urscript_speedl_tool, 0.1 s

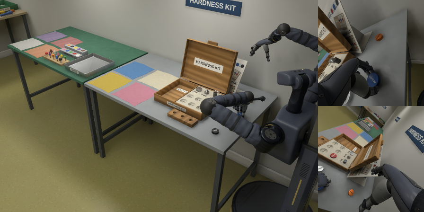R 625 763 1722, 0 100 0, -69 0 72, 96, tips 15 -12 123, 21 106 124, 4 106 125, -13 107 122, -28 104 102. L 523 1104 1585, 0 100 0, 4 0 -100, 39, tips 15 -18 125, 24 -71 126, 6 -72 126, -10 -40 66, -21 -39 60. Base. Camera 1123, -1 55 84, 100 1 0

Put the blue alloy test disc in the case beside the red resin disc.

speedl(in_tool([0.000, 0.000, 0.000, 0.00, 0.00, 0.00]), a=5) # right
rq_move(0) # right
set_thumb([0.000, 0.000, 0.000]) # right
set_index([0.000, 0.000, 0.000]) # right
set_middle([0.000, 0.000, 0.000]) # right
set_ring([0.000, 0.000, 0.000]) # right
set_little([0.000, 0.000, 0.000]) # right
speedl(in_tool([0.000, 0.000, 0.000, 0.00, 0.00, 0.00]), a=5) # left
rq_move(197) # left
set_thumb([0.009, -0.088, -0.029]) # left
set_index([-0.011, 0.044, -0.011]) # left
set_middle([0.000, 0.043, -0.021]) # left
set_ring([0.000, 0.000, -0.010]) # left
set_little([0.010, 0.000, -0.010]) # left
set_base([0.000, 0.000, 0.00])
